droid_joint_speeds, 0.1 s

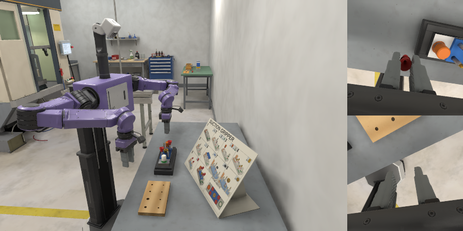R joints 140 82 35 127 -58 -99 -108, 390 -330 162, 0 0 -100, 1 -100 0, 33. L joints 77 45 95 123 -63 -112 -49, 388 109 134, -1 0 -100, 28 -96 -1, 20. Torso joints 821. Base. Camera 913 -1056 689, -36 87 -34, 93 37 -2

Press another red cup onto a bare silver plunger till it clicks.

[0.01, 0.00, 0.01, 0.00, 0.02, -0.02, 0.01, 0.65, 0.17, -0.76, -0.04, -0.60, 0.14, -0.05, 0.19, 0.82, -0.006, 0.000, 0.000, 0.00]
